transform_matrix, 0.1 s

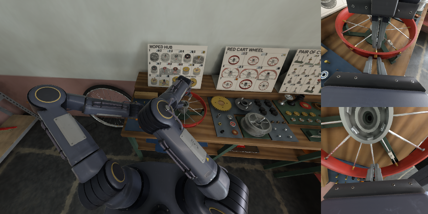R 480 -14 80, -15 25 -96, -86 -51 0, 2. L 456 31 64, 38 -64 -66, -86 -51 1, 13. Base. Head 5 52. Camera 48 8 679, 61 5 -79, 9 -100 0
right matrix: 0.486 -0.860 -0.154 0.480 -0.823 -0.510 0.252 -0.014 -0.296 0.004 -0.955 0.080; gripper: 0.002
left matrix: 0.342 -0.860 0.378 0.456 -0.570 -0.510 -0.645 0.031 0.747 0.005 -0.665 0.064; gripper: 0.013
base: 0.000 0.000 0.000
head: 0.087 0.906

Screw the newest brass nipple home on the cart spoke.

right matrix: 0.486 -0.860 -0.157 0.480 -0.820 -0.510 0.258 -0.013 -0.302 0.004 -0.953 0.080; gripper: 0.000
left matrix: 0.342 -0.860 0.380 0.453 -0.569 -0.511 -0.644 0.030 0.747 0.004 -0.664 0.068
